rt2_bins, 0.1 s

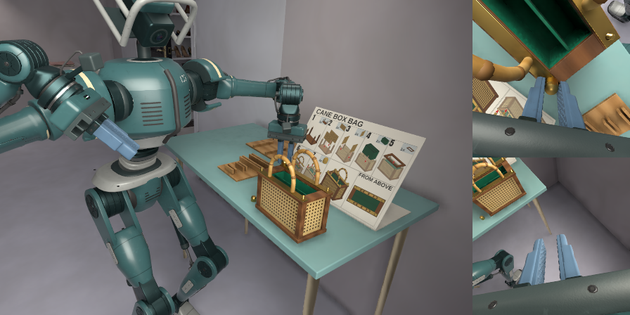R 353 -276 1118, 50 50 -71, 71 -70 1, 17. L 387 238 937, 0 0 -100, -97 -23 0, 18. Base. Camera 809 -547 1321, -57 72 -40, 78 63 2

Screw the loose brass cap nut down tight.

0 128 128 128 128 128 128 217 128 128 128 128 128 116 255 128 128 128
